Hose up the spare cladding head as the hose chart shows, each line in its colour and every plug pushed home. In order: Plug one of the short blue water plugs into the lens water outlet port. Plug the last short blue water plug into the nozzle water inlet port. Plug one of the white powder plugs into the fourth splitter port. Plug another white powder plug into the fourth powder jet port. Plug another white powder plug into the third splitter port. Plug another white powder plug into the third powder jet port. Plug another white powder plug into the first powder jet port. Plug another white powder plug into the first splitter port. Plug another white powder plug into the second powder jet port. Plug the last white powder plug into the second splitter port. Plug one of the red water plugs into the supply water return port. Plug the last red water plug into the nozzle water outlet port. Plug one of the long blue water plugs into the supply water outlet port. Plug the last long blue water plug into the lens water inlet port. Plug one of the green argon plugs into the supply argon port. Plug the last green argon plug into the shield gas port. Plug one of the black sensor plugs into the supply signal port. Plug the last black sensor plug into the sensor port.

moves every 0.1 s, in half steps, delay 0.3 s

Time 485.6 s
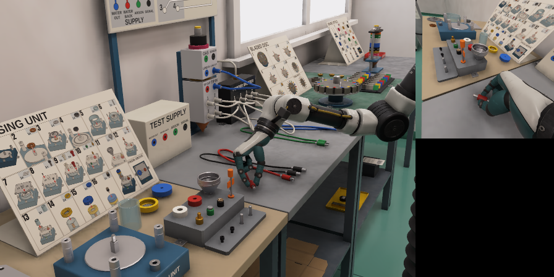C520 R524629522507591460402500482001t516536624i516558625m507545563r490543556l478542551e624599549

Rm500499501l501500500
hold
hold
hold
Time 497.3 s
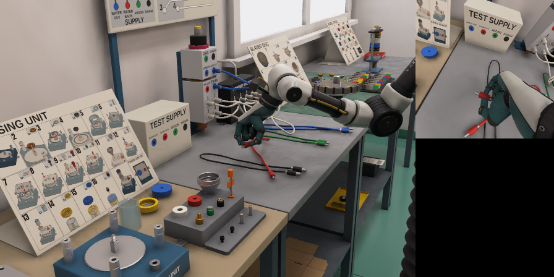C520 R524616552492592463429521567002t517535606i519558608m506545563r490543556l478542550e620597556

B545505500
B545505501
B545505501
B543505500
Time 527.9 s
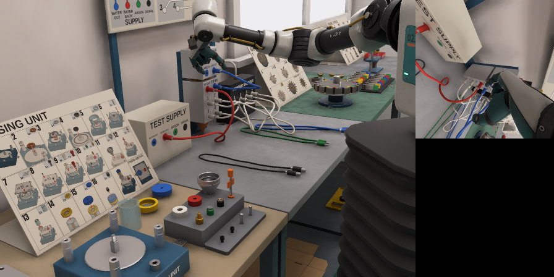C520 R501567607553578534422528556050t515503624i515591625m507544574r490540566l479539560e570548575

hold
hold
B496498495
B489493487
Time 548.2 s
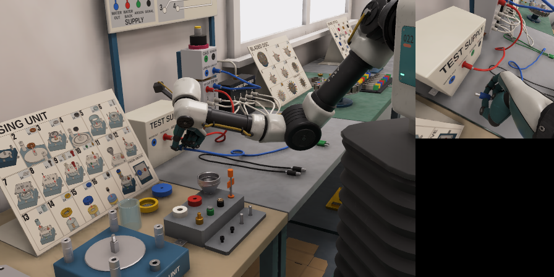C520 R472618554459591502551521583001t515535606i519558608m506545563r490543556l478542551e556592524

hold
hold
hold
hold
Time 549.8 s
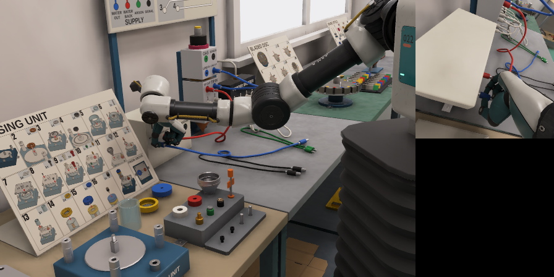C520 R459618563466594504564520574001t516535605i519558608m506545563r490543556l478542551e537575520

hold
R492496503
R499500498
R502502496
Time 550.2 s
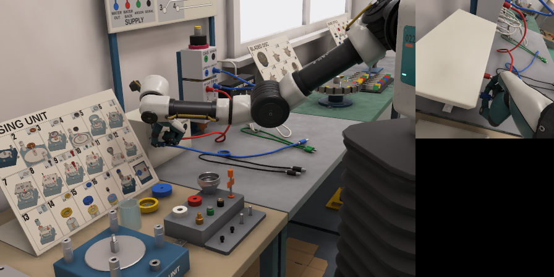C520 R459618563466594505564519574001t515536605i518558607m506545563r490543556l478542551e536574519

R498500494
R496496493
R497492495
R498488497
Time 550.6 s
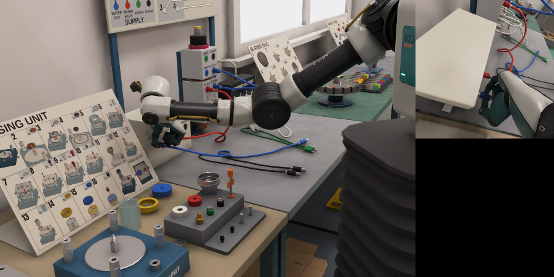C520 R459619563466594505564520574001t516535605i519558607m506545563r490543556l478542551e537576520

R499488498
R500488500
R502488503
R507492503
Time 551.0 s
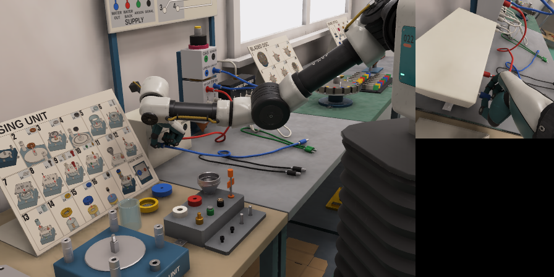C520 R459618562466594505564520574001t516535605i519558607m506545563r490543556l478542551e536575519

R507494503
R506496506
R504498507
R504502507
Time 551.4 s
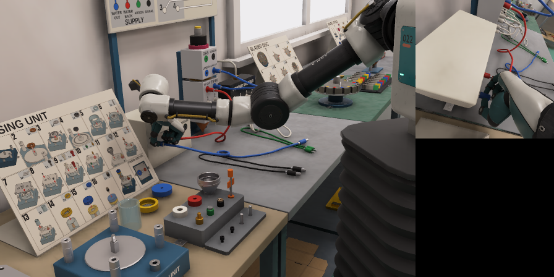C520 R459617562466594504563520575001t516535605i519558607m506545563r490543556l478542551e537575520

R503502505
R503502501
R502502499
R499502498
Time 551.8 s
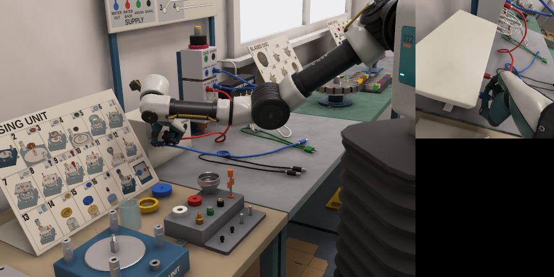C520 R459618563466594504563520575001t515535605i519557607m506545563r490543556l478542551e537576520

R499496498
R502492499
Rt508521487i505479485
hold
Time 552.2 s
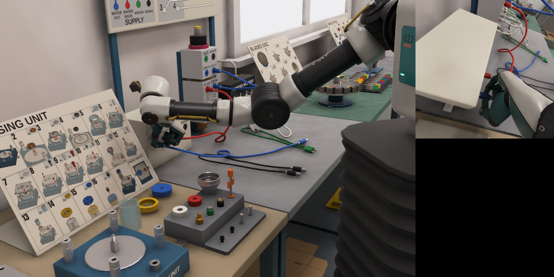C520 R459618563466594505563520575001t515535605i519557607m506545563r490543556l478542551e537575520

hold
hold
R498496501
R495496503
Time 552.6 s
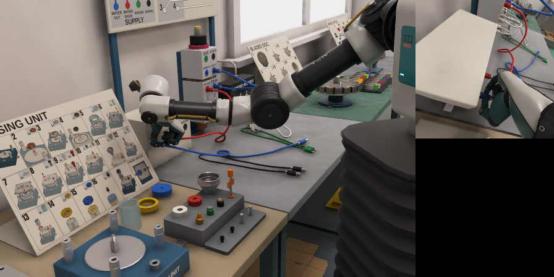C520 R458618563466594504563520575001t516535605i518557607m506545563r490543556l478542551e536575520

hold
R499496503
hold
hold
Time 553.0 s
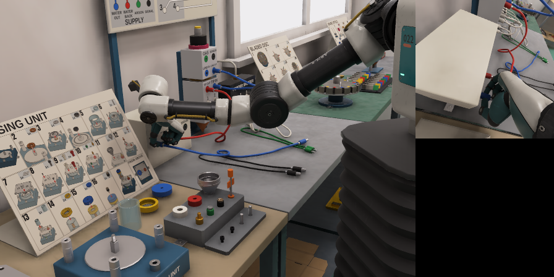C520 R458618563466594504564520575001t516535605i518557607m506545563r490543556l478542551e536574519

R498496501500504500500
R496494501500506500500
R494492502500506500500
R491494504499508498500
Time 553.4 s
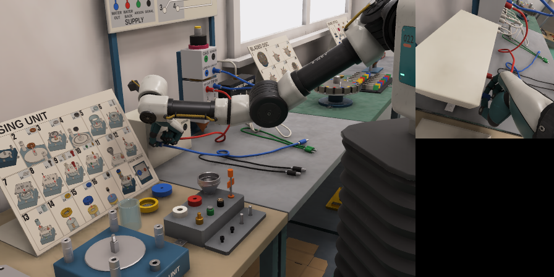C520 R458618563466594504563520575001t516535605i518557607m506545563r490543556l478542551e536574519

R487494506499510498500
R486494507500510500500
R484494508498510501500t505521487i505479485
R482494509498508501500
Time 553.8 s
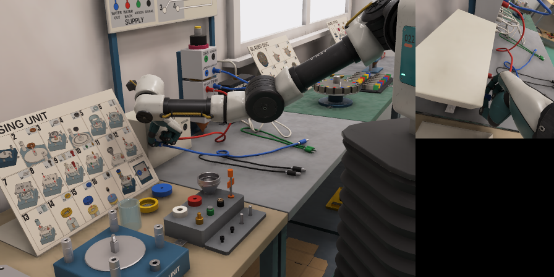C520 R457618563467594506568519571001t515535605i518558607m506545563r490543556l478542551e533570518

R482494509500506500500
R486494504499504498500
hold
hold
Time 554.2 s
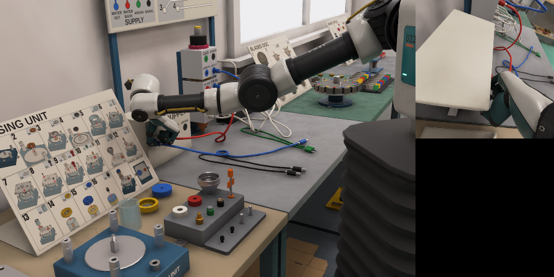C520 R455618564468595507573519566000t512536604i518558607m506545563r490543556l478542551e528563517

hold
R494496499501492502500t508518490i504479487m500500501r500500501l500500501
R501496497502486503500t507509497i502489494m500499505r500500503l500500503
R505496497502484503500t506497502i500501499m500501507r500496506l501498506
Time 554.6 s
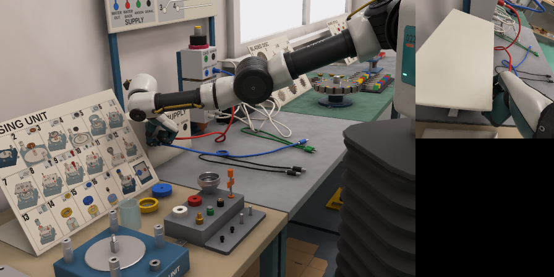C520 R455618564469595508574519564000t511537604i518558607m506545563r490543556l478542551e525558516

R505496497502484503500t505494502i499505500m500499509r500496506
Rt505493502i499505500m500500506r500498506l500499503
R501496502498510497500t503494501i499504501m500499504l500500502
R498492504497518495500t501498500r500501503
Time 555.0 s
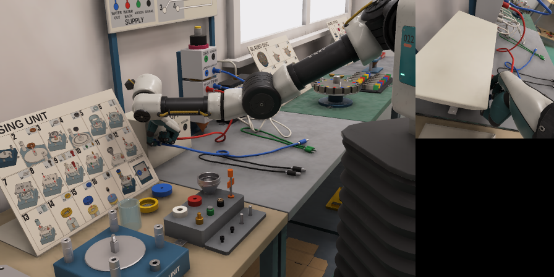C520 R456617564466594506567520571003t515535605i518560607m507544569r490541561l478540555e531568518

R501488504497506499500t500501500i500500501m499500503l500500502
R508480502501492504500i500499500
R524470496503486505500t502501500
R535462488501482502500t502497500i500502499l501499501
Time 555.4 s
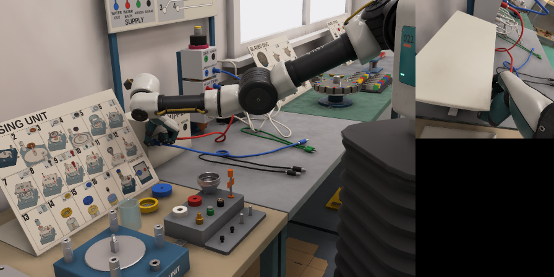C520 R455617564468595506571519568010t516529606i517565608m507543574r490540566l478540558e529565517

R545460482496476498500t501497500m501500500
R549464479492466496500t500498500
R541476482488450493500
R531486489488436489500t499500500
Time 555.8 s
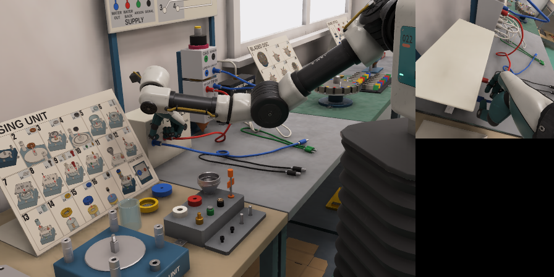C520 R460611563465594503562520576011t518529606i518565608m506543575r490540566l478539560e537575521

R527490489491432487500
R528490488493432486500
R529488486493432486500
R530488484496432486500
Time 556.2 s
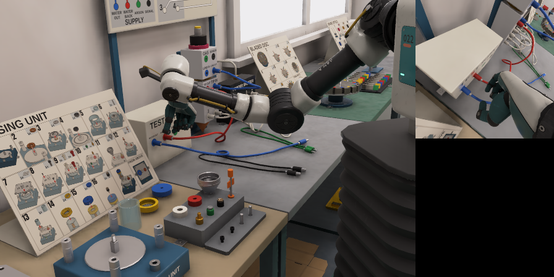C520 R468607560474595484529524593013t517528606i518567607m507543575r490540566l479539560e548583531

R532488483496430486500
R534488482497430485500
R535486481499432484500
R537486480499432484500
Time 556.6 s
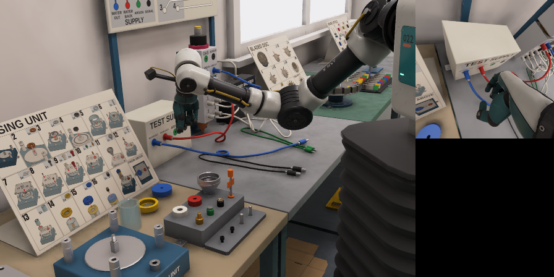C520 R475605556497596472482527595013t517528606i518567607m507543575r490540566l479539560e556583541

R537486480497432485500
R537486480498432487500
R539486479500430486500
R540486478500430486500
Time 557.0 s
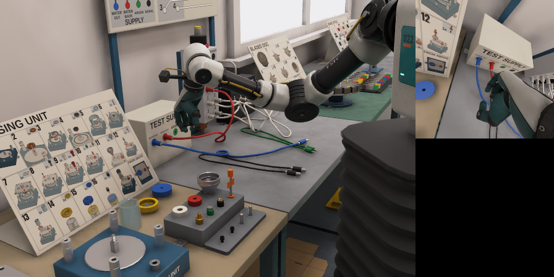C520 R484603552522595476441532574013t517528606i518567607m507543575r490540566l479539560e562581549

R540486478500430486500
R537486480498438487500
R529488483498452489500
R518492488500468493500
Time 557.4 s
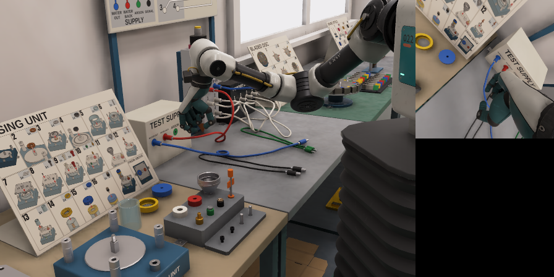C520 R493601549541591494415540535013t517528606i518567607m507543575r490540566l479539560e567577557

hold
R502496496499496498500
hold
hold
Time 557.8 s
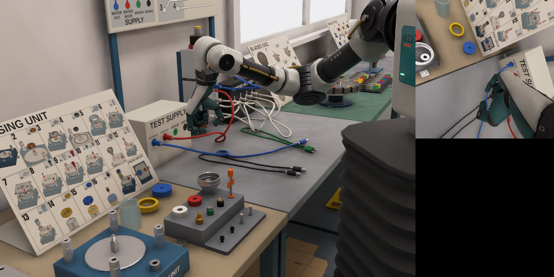C520 R499599546547588508412546506013t517528606i518567607m507543575r490540566l479539560e570573562

B499499500
B496497500
B491492501
B486486501
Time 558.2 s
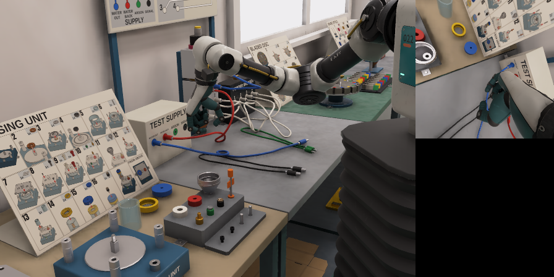C520 R499599546547588508412547505013t517528606i518567607m507543575r490540566l479539560e570573562

B480481501
R505498504 B475478501
B472474502
B470472502
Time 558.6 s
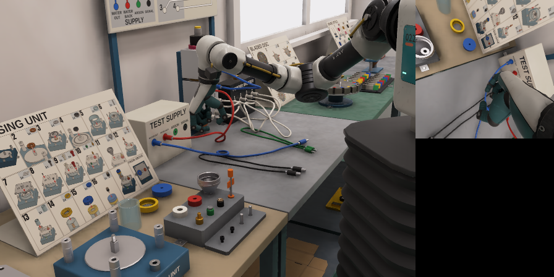C520 R502599551547588508412547505013t517528606i518567607m507543575r490540566l479539560e573573566

B469471502
B469471501
B469471501
B471473502
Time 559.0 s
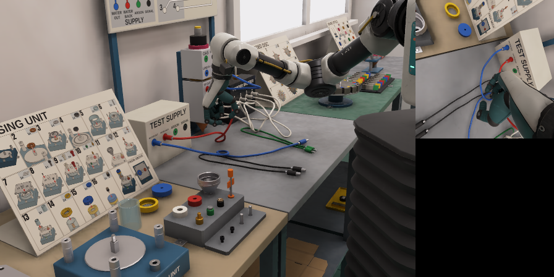C520 R512599565547588508412547505013t517528606i518567607m507543575r490540566l479539560e582573579

B474476502
B478480501
B483485501
B489489501
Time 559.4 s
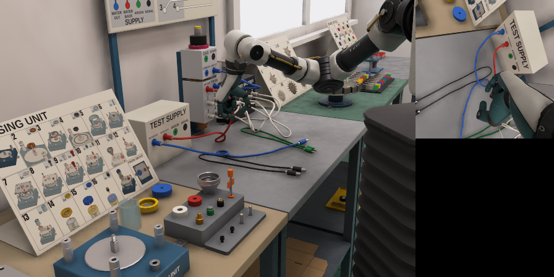C520 R522599579547588508412547504013t517528606i518567607m507543575r490540566l479539560e591573594

B494494500
hold
hold
hold
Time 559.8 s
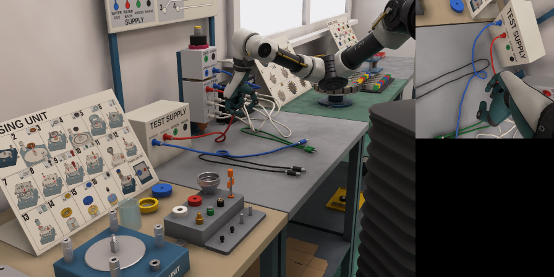C520 R527599586547588508412547504013t517528606i518567607m507543575r490540566l479539560e597573602

hold
hold
hold
hold
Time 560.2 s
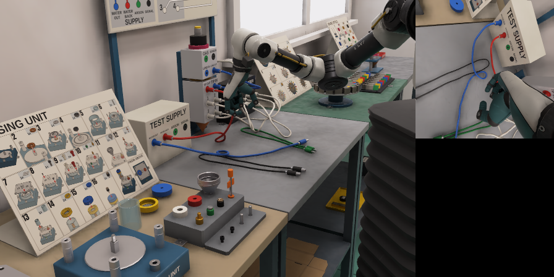C520 R526599586547588508412547504013t517528606i518567607m507543575r490540566l479539560e597573603

hold
R509498499499484496500
R519502499498466489500
R530504502494450484500
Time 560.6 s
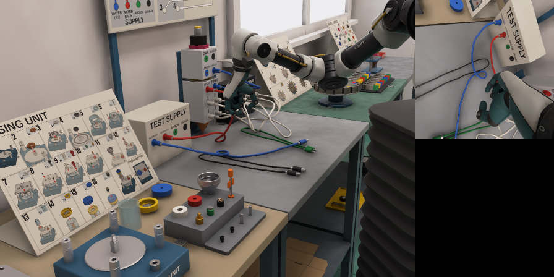C520 R526599586547588508412547504013t517528606i518567607m507543575r490540566l479539560e597573603

R536506503492440481500
R538504503489436481500
R540504502488436482500
R541504504486434483500
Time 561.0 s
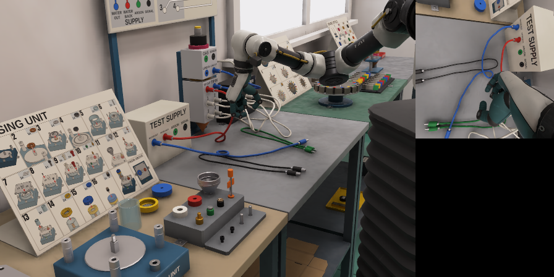C520 R531600587551584520419554478013t517528606i518567607m507543575r490540566l479539560e599571605

R541506504485434481500
R539504505482438481500
R542504505479438483500
R542504508477440484500
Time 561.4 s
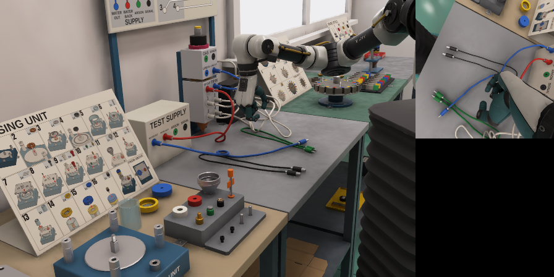C520 R540602589548579538448560439013t517528606i518567607m507543575r490540566l479539560e601564611

R543504507474442483500
R543506507472442483500
R543506510471442481500
R545508513468446481500
